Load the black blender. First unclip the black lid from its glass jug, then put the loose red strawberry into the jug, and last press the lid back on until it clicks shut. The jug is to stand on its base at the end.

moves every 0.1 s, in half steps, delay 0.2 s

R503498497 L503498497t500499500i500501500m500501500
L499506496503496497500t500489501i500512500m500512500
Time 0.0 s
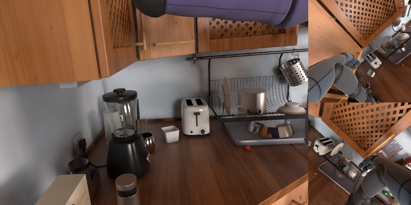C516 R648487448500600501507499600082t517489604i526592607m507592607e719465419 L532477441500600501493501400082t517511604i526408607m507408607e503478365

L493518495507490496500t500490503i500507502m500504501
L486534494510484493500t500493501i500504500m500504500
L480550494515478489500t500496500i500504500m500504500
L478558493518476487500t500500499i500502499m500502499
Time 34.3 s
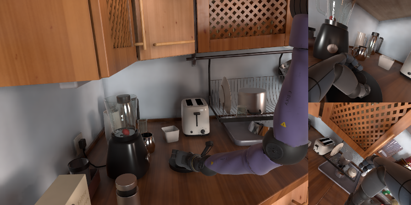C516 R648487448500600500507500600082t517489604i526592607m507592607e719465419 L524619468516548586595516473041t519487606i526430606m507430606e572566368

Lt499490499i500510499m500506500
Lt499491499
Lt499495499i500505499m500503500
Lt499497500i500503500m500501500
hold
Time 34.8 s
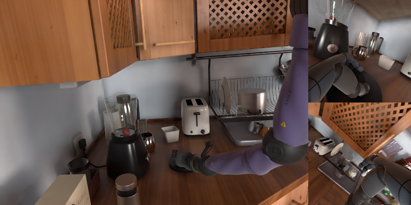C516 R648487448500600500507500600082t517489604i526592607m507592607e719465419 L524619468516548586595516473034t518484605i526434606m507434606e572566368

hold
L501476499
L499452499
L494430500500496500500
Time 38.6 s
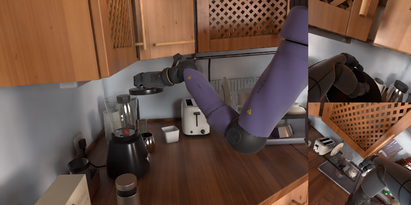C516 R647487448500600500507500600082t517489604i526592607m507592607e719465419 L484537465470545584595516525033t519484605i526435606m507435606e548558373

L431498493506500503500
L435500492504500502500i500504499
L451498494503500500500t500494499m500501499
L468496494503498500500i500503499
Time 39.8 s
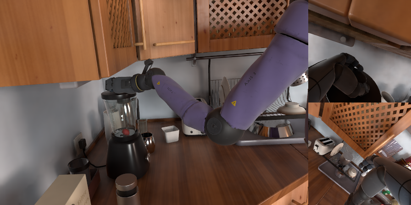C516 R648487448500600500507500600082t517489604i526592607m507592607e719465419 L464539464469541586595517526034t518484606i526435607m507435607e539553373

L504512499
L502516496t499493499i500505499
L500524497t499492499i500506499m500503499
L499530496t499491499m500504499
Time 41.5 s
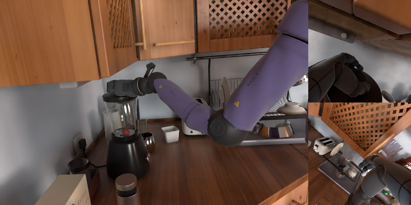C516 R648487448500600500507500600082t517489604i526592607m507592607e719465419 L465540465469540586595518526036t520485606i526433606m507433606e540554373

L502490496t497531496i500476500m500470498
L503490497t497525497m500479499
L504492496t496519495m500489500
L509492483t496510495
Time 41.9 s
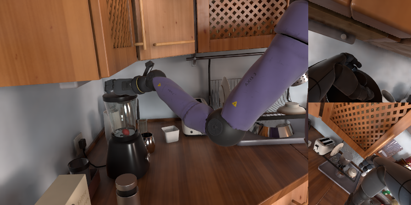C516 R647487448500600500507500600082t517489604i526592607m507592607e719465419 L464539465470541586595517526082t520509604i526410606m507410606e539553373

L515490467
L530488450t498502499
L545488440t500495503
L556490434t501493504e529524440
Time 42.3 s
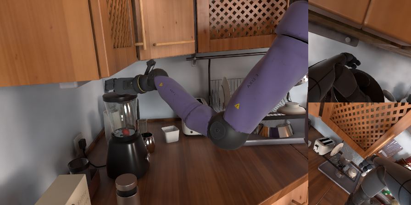C516 R647487448500600500507500600082t517489604i526592607m507592607e719465419 L468538459470541586595517526082t516518600i526408606m507408606e541555367

L561492433e532522438
L559494437e536520442
L553494443e537516449
L541494456e530510462
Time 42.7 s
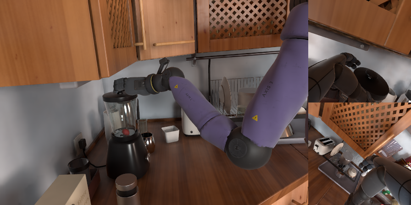C516 R648487448500600500507500600082t517489604i526592607m507592607e719465419 L481537443470541586595517526082t517512604i526408607m507408607e548560354

L527496470e518506475
L515496484e510504488
Le503502497
hold
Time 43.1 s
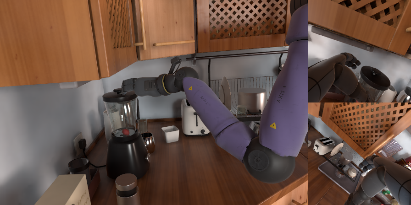C516 R648487448500600500507500600082t517489604i526592607m507592607e719465419 L486537438470541586595517526082t517512604i526408607m507408607e553562348

hold
hold
hold
hold
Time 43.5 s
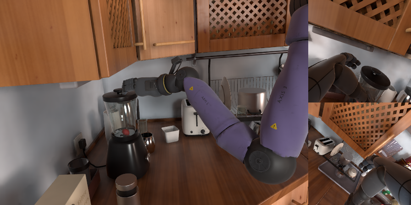C516 R648487448500600500507500600082t517489604i526592607m507592607e719465419 L486537438470541586595517526082t517512604i526408607m507408607e553562348

hold
hold
hold
hold
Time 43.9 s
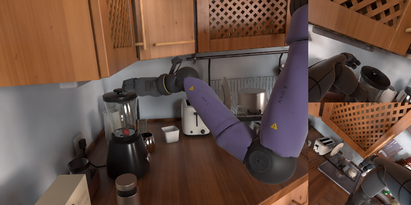C516 R648487448500600500507500600082t517489604i526592607m507592607e719465419 L486537438470541586595517526082t517512604i526408607m507408607e553562348

done
